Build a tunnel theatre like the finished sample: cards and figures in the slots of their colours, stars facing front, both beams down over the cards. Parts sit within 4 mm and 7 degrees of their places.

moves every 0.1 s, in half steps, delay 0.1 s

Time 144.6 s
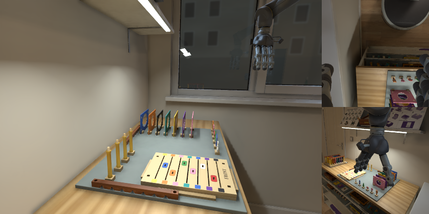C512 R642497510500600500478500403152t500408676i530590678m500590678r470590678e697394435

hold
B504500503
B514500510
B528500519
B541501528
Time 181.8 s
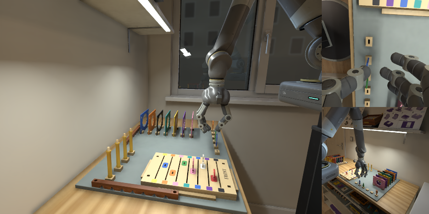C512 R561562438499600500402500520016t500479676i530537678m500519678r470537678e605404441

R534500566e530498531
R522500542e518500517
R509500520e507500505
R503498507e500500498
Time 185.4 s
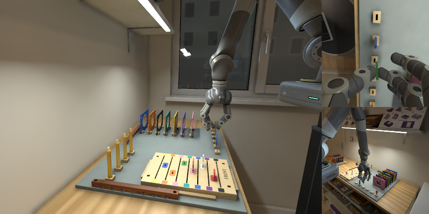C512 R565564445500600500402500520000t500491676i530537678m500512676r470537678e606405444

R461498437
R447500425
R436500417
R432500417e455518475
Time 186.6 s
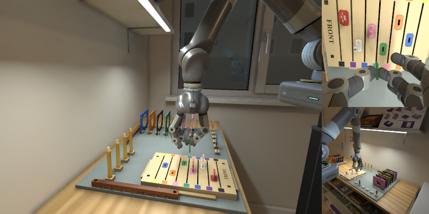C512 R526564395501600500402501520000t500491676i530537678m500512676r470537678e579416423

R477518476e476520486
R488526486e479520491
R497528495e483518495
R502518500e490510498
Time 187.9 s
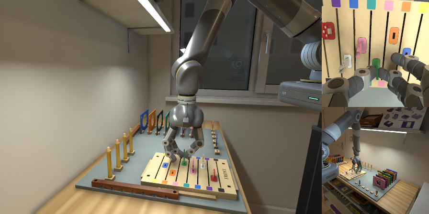C512 R523574392500600500402500520000t500491676i530537678m500512676r470537678e572423420

hold
hold
Rt500491500m500507500
Rt500490499m500506499
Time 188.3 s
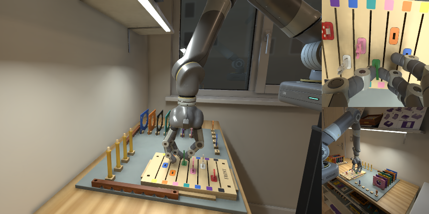C512 R523574392500600500402500520000t500490676i530537678m500513676r470537678e571423420

Rt500491498m500506499
Rt500490500m500506501
Rt500495501m500502502
Rt500498501m500500502
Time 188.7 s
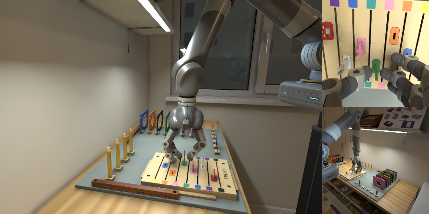C512 R523574392500600500402500520018t500479675i530537678m500520676r470537678e571424420

Rt500500501m500498502
hold
hold
hold
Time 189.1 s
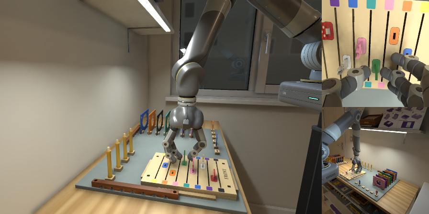C512 R523574392500600500402500520016t500479676i530537678m500519678r470537678e571424420

R500480500
R500458500
R502450500
R504454503
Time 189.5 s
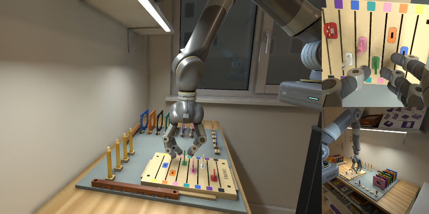C512 R523566392500600500402500520016t500479676i530537678m500518678r470537678e576419420

R508468513
R519482523
R534492542
R548496556
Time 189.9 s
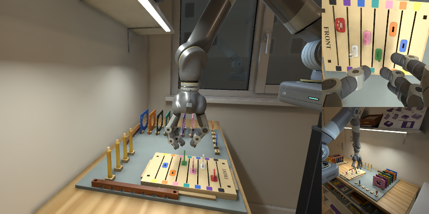C512 R527562397500600500402500519016t500479676i530537678m500518678r470537678e581414423

R562500572e539476536
R566500581e543476539
R570500586e545478537
R570500584e547480536
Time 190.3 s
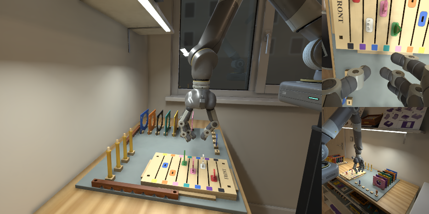C512 R541562415500600500402500519016t500479676i530537678m500518678r470537678e591409431

R570500584e547482536
R568500585e545484535
R563500591502502498500e545488537
R556500594e544492539
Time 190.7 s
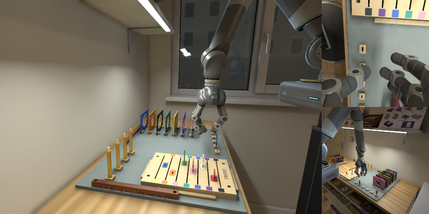C512 R556562434500600500402500520016t500479676i530537678m500518678r470537678e601405439

R550500597
R543500600
R537500603
R532500604
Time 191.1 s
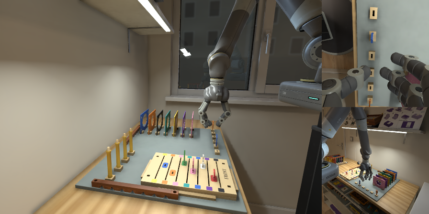C512 R566562456500600500402500520016t500479676i530537678m500518678r470537678e611405449

R528500606
R528500606
R527500599
R524500591
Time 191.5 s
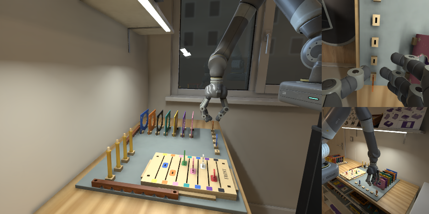C512 R572562478500600500402500520016t500479676i530537678m500518678r470537678e619408460

R517498571
R511500546
R505500521e510506512
Re507502505
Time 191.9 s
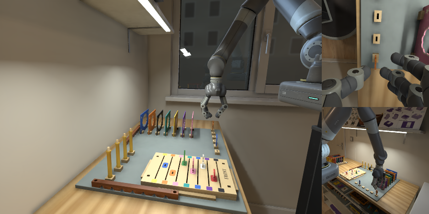C512 R575562490500600500402500520016t500479676i530537678m500518678r470537678e623411465

hold
hold
hold
hold
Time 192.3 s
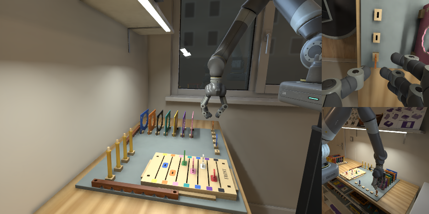C512 R575562490500600500402500520016t500479676i530537678m500518678r470537678e623411465

R500516500
R500532500
R500544500
R500546500
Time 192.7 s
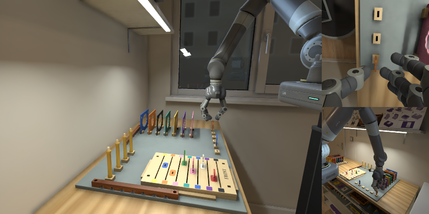C512 R575568490500600500402500520016t500479676i530537678m500518678r470537678e620414468

R502542500
R500532500
R500516500
R502504500
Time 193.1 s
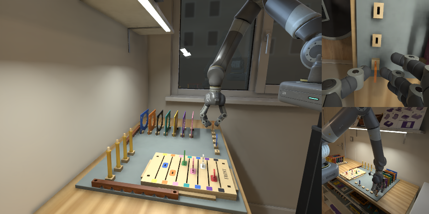C512 R575576490500600500402500520016t500479676i530537678m500518678r470537678e616418471

hold
hold
Rt500510499m500490498
Rm500487495
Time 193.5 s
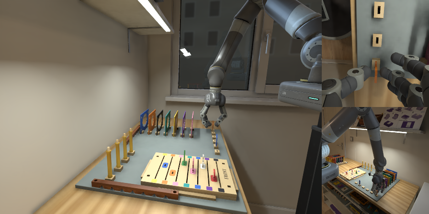C512 R575575490500600500402500520013t500481676i530537678m500517678r470537678e616418471

Rm500487495
Rm500487494
Rt500507499m500487494
Rt500510498
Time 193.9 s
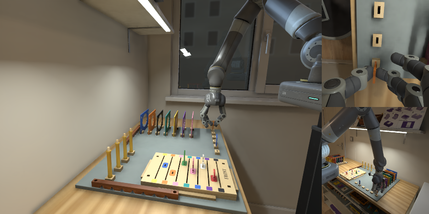C512 R575575490500600500402500520000t500486676i530537678m500509675r470537678e616418471

Rt500513496
Rt500515494
Rt500516493
Rt500515492
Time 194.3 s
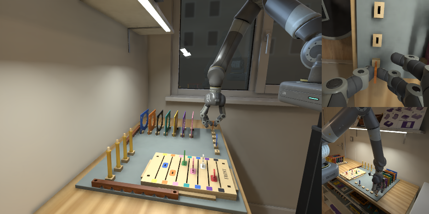C512 R575575490500600500402500520000t500489676i530537678m500511676r470537678e616418471

hold
hold
R500478500
R500456500
